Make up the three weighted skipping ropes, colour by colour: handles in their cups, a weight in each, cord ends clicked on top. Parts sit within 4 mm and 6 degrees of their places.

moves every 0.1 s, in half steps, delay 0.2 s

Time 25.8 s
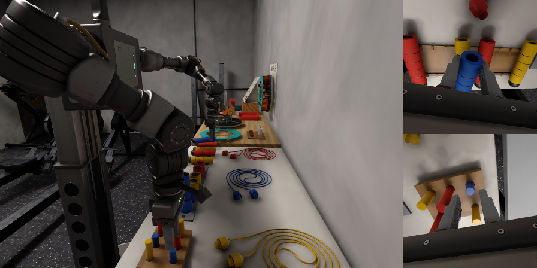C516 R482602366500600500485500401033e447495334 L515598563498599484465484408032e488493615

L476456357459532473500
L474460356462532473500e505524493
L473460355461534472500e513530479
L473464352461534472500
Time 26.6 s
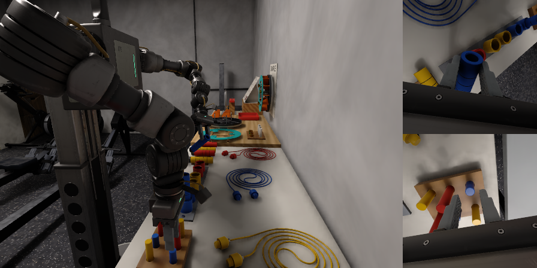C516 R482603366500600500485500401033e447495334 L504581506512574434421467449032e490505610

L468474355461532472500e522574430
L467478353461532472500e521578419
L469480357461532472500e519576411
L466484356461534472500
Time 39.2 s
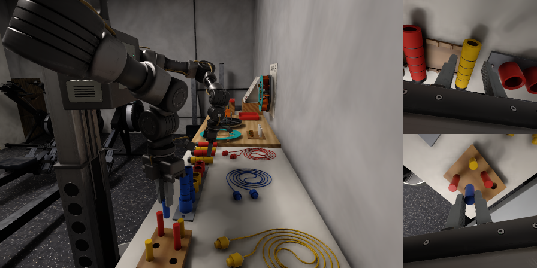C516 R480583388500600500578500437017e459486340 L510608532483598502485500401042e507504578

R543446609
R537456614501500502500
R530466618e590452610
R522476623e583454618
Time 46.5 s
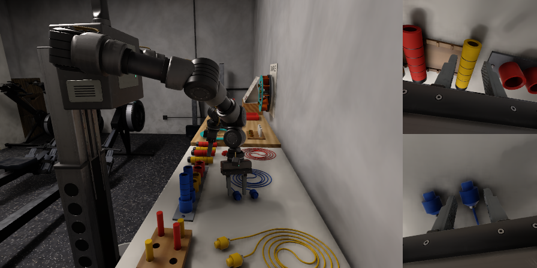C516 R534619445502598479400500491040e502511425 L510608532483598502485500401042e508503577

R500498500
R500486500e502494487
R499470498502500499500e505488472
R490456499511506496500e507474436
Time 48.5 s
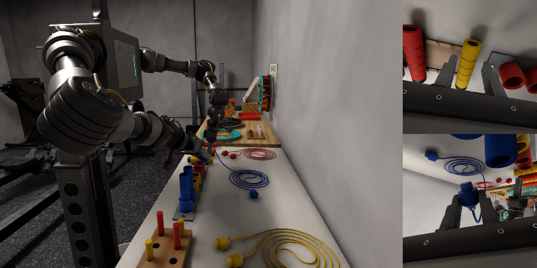C516 R502576444560554559425514564029e444524341 L510608532483598502485500401042e508503577

R454476492542524481500
R465490495532518484500
R474500499521514488500
hold
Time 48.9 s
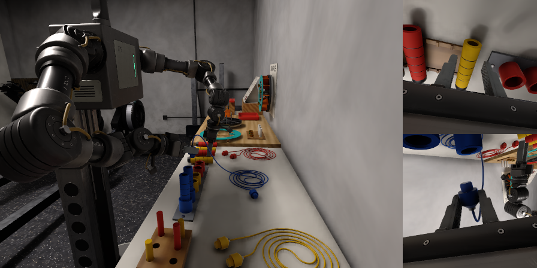C516 R492569442575528560437503578029e430535341 L510608532483598502485500401042e508503577

R494504501503502498500
hold
hold
hold
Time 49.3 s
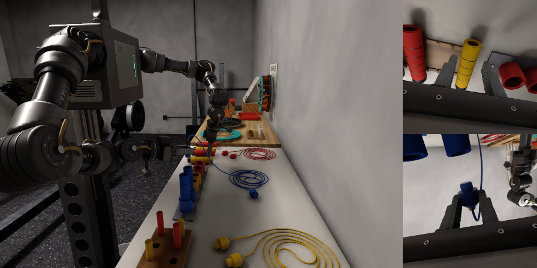C516 R490570442579521558440500580029e427538343 L510608532483598502485500401042e508503577

hold
hold
R500514500
R500528500
R498538501
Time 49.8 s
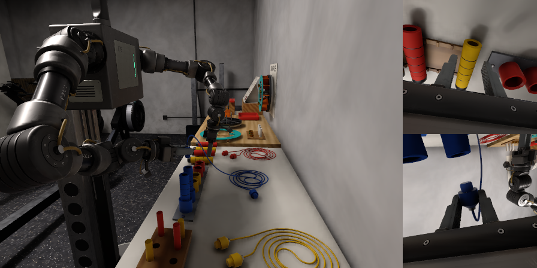C516 R490570442579521558440500580029e427538343 L510608532483598502485500401042e508503577

R500540500
R500536500
R500528500
R500522500
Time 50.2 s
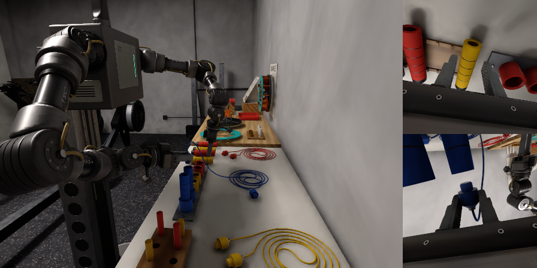C516 R490578442579521558440500580029e427541345 L510608532483598502485500401042e508503577

R500520500
R497522499
R497524499499500503500
R497528499
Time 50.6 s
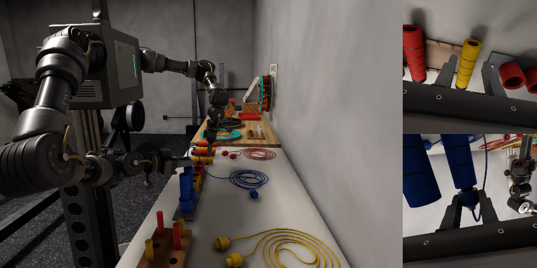C516 R490581442579520558440500580029e426542346 L510607532483598502485500401042e508503577

R500528500
hold
hold
R499526498
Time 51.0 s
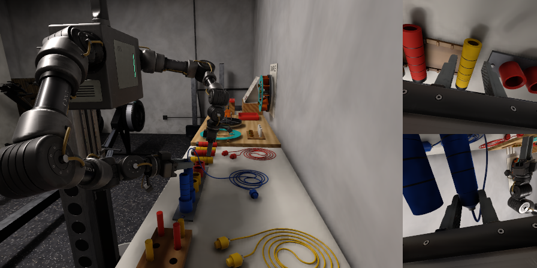C516 R490582442579518558441500580029e426543347 L510607532483599502485500401042e508503577

hold
hold
R497514499
R497504499e508494498
R499496498496500505500
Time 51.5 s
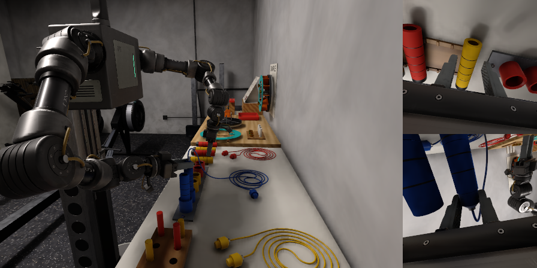C516 R490583442579517559441500580029e426544347 L510607532483599502485500401042e508503577

R500486500499500503500
hold
hold
R498498501
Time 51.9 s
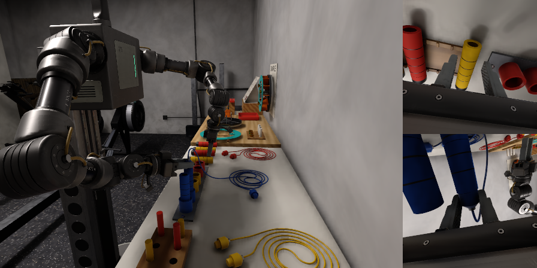C516 R490581442579520558441499580029e427542346 L510608532483598502485500401042e508503577

hold
hold
hold
R500506500
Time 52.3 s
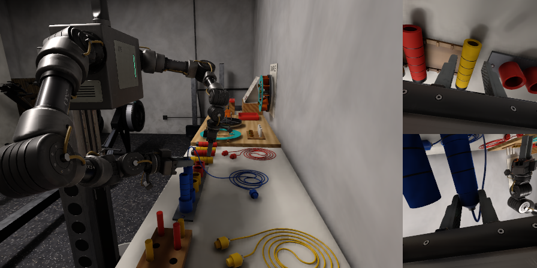C516 R490581442579520558441499580029e427542346 L510608532483598502485500401042e508503577

R500514500501500497517
R500512500
R500504500500500500500
hold
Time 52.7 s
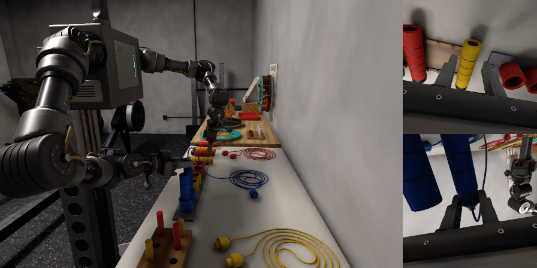C516 R490582442579519558440500580029e427543347 L510607532483598502485500401042e508503577

R496500498
R480494486
R467484475
R473456476490494503500
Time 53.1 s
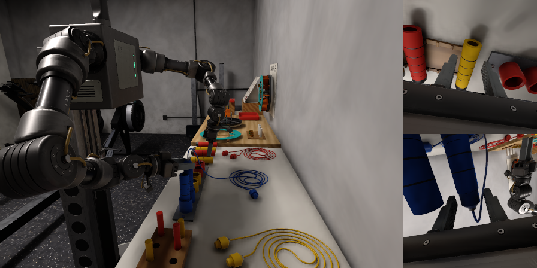C516 R490583442579519558441500580046e426542346 L510608532483598502485500401042e508503577

R493434488482486508500
R529434502472480511500
R554452511467476514500
R572472514463476516500
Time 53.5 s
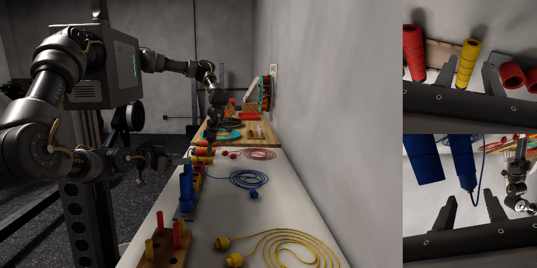C516 R486573438575527561436504577046e426530338 L510607532483598502485500401042e508503577

R579490513463476516500e604422501
R583508513463476516500
R586522513462476517500
R595538517456472520500
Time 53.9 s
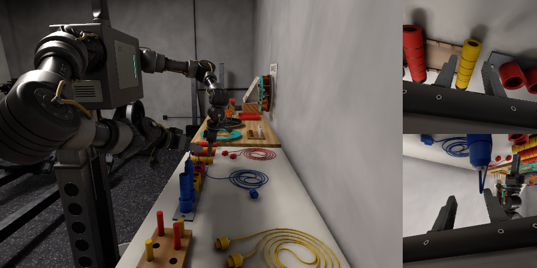C516 R500569441560549563424514563046e445516338 L510608532483598502485500401042e508503577

R600550519452470520500
R605560519448468522500
R599566517448468522500e640454625
R594572516448468522500
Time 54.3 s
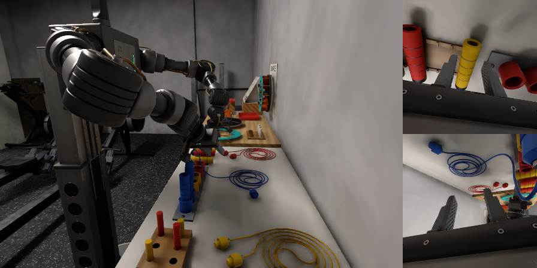C516 R519577444541573554411519542046e473506352 L510608532483598502485500401042e508503577

R589576514450468521500
R583580513452470520500
R572582510454472519500
R556580505455472518500
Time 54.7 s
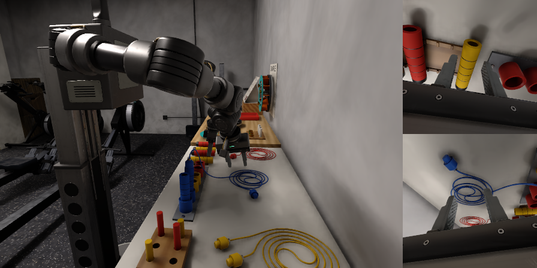C516 R538591447518593532402514515046e496501382 L510608532483598502485500401042e508503577

R540576502461474516500
R523560501469480511500
R511546499479486507500
R502526496
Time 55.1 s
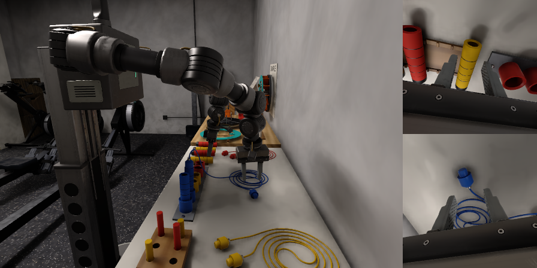C516 R549606448502600507400503495046e503506417 L510608532483598502485500401042e508503577

hold
R498504497499500498500
hold
hold
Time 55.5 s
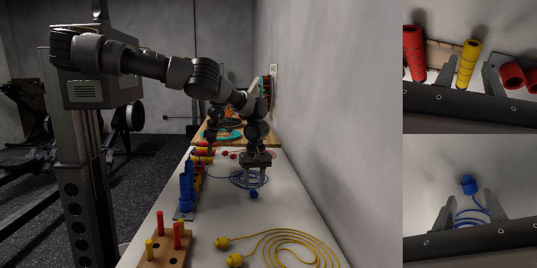C516 R550610448500600500400500491046e503509424 L510608532483598502485500401042e508503577

hold
R500522500500496500500
R499542498500494500500
R497552499
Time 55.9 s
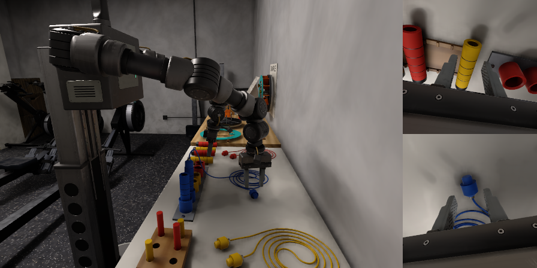C516 R550610448500600500400500491046e503510424 L510608532483598502485500401042e508503577

R501542502500498500460
R501526502500500500460
R501508502500500500460
R499500498499500498464
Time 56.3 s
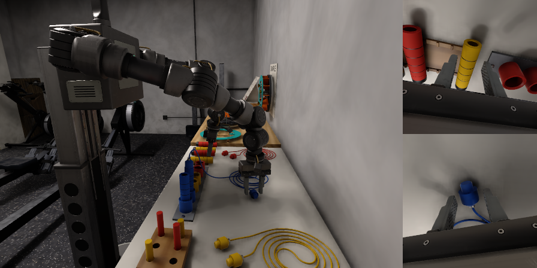C516 R550620448500600500401500488043e500518430 L510608532483598502485500401042e508503577

R499500498
hold
R500496500
R500484500
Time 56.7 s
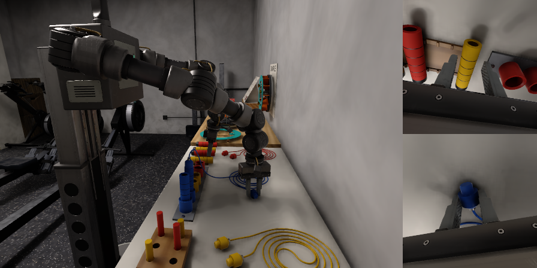C516 R550620448500600500401500488029e500517430 L510608532483598502485500401042e508503577

R497470499503500501500
R482454492512502500500
R465442488524504502500
R445432481542506501500
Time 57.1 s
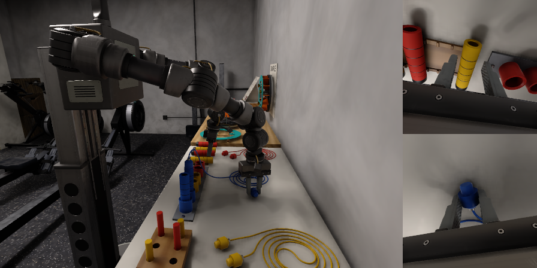C516 R550616448500600501401500488029e502512422 L510608532483598502485500401042e508503577

R431428479556506501500
R422428475562508499500
R420428476563508501500
R417430476563508501500
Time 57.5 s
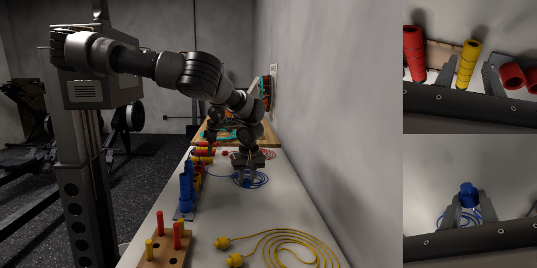C516 R538603444501596529400504492029e496506383 L510608532483598502485500401042e508503577

R417430476563508501500
R416432474562508499500
R417432471562508499500
R413432469562508499500
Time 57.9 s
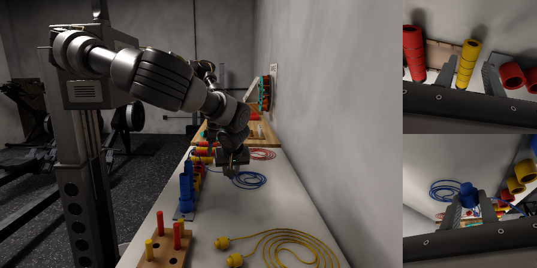C516 R522589440504576565400506500029e474509354 L510608532483598502485500401042e508503577

R413434469563508501500
R411438468563508501500
R411442468562506499500
R414454471557506500500
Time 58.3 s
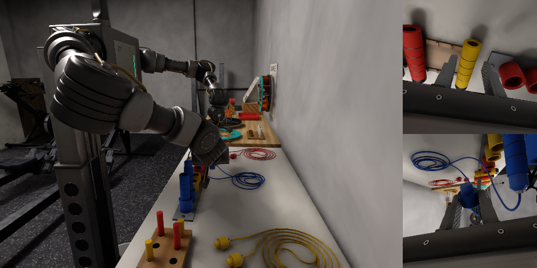C516 R506576434509544589400505508029e450513338 L510608532483598502485500401042e508503577

R427466477550506499500
R445484488539506501500
R462496494528504500500
R480504497
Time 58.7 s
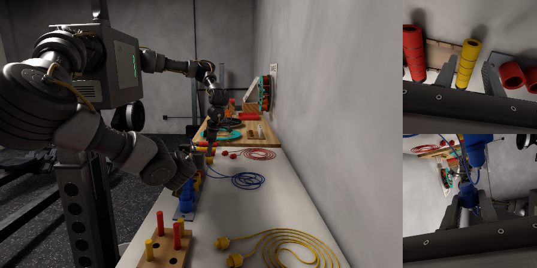C516 R490567429514509599401501514029e434516334 L510607532483598502485500401042e508503577

hold
R498502501502500499500
hold
R500500500
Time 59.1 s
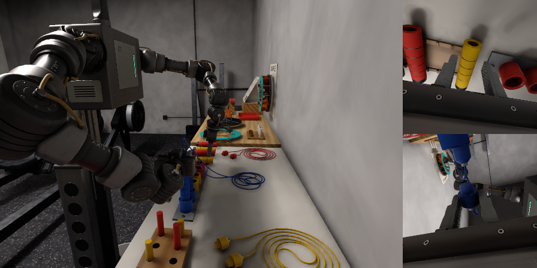C516 R486568428515500599401500515029e433518334 L510608532483598502485500401042e508503577

hold
R500508500
R498526501e512512509
R498542501
